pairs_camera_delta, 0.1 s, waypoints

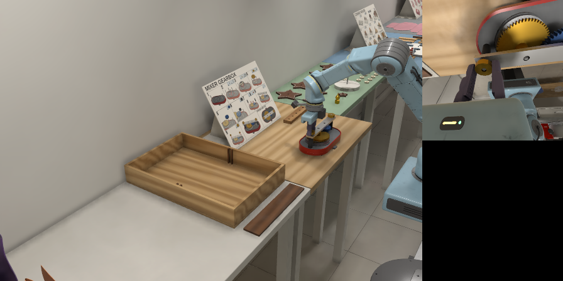R 406 -44 1694, 4 89 45, 56 -39 73, 29. Base. Camera 1702, -4 -89 -46

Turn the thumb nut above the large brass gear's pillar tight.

position x=+3 y=+1 z=-2 rotation rx=+0.6 ry=+15.3 rz=+7.7 grip=-9 | base forward=+0 left=+1 turn_left=+0.0
